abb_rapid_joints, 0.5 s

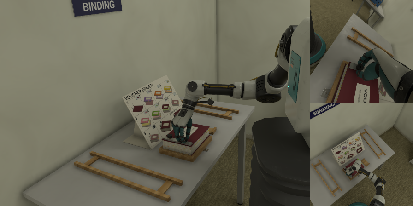R joints 4 48 90 80 -76 -63, 401 -408 95, 0 -1 -100, 51 86 -1, 19, tips 14 30 124, 24 65 126, 6 64 126, -10 41 61, -21 39 55. Torso joints 434. Base. Camera 235 659 696, 25 -90 -36, -97 -23 -9
MoveAbsJ [3.9,47.7,90.0,79.5,-75.6,-62.8], vmax, fine, tool0;
g_MoveTo 18.9;
Set_thumb [14.5,30.4,124.3];
Set_index [23.7,64.8,125.7];
Set_middle [5.8,63.7,125.7];
Set_ring [-9.8,40.5,61.5];
Set_little [-21.3,39.4,55.3];
Set_torso [433.6];
Set_base [0.0,0.0,0.0];

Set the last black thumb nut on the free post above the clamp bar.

MoveAbsJ [-13.5,47.1,107.5,44.2,-51.4,1.2], vmax, fine, tool0;
g_MoveTo 2.0;
Set_thumb [16.6,39.3,122.0];
Set_index [23.2,58.0,123.6];
Set_middle [5.9,57.9,123.2];
Set_ring [-9.8,40.5,58.6];
Set_little [-20.8,39.3,53.8];
Set_base [0.1,-0.1,0.0];
